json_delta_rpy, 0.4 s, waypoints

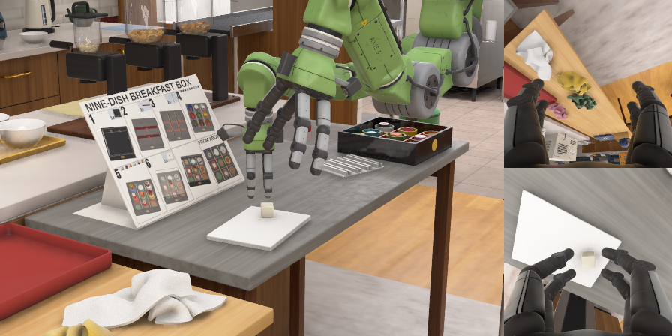R 465 91 79, 0 0 -100, 34 -94 0, 40, tips 18 -28 147, 18 28 147, -18 28 147, -18 -28 147. L 254 634 322, 27 26 -93, -69 72 0, 126, tips 18 74 147, 18 -74 147, -18 -74 147, -18 74 147. Base. Camera -78 1765 642, 30 -91 -28, -95 -32 0

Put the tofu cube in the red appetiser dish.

{"right": {"position": {"x": 0.8, "y": 0.0, "z": -36.3}, "rotation": {"roll": 0.3, "pitch": 0.0, "yaw": 0.5}, "thumb": {"thumb_x": 0.0, "thumb_y": 0.3, "thumb_z": -0.1}, "index": {"index_x": 0.0, "index_y": 0.0, "index_z": -0.1}, "middle": {"middle_x": 0.0, "middle_y": -0.2, "middle_z": -0.1}, "ring": {"ring_x": 0.0, "ring_y": 0.4, "ring_z": -0.1}}, "left": {"position": {"x": 0.1, "y": 0.0, "z": 0.0}}, "base": {"forward": 0.0, "left": -0.1, "turn_left": 0.0}}
